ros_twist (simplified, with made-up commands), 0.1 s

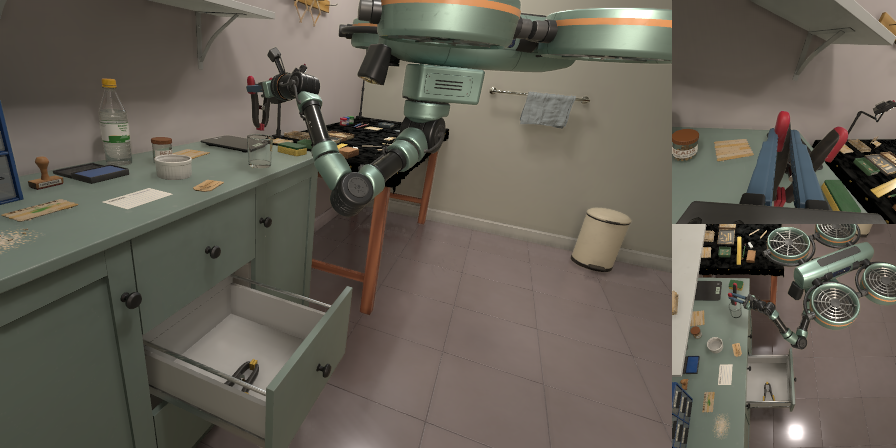R 523 -177 696, 60 -79 -11, -77 -61 21, 14. Camera 373 1019 776, -10 -92 -38, -99 7 8

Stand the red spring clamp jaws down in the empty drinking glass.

twist: {linear: {x: 0.000, y: 0.001, z: -0.090}, angular: {x: 0.00, y: 0.00, z: 0.00}}
gripper: {position: 0.000}
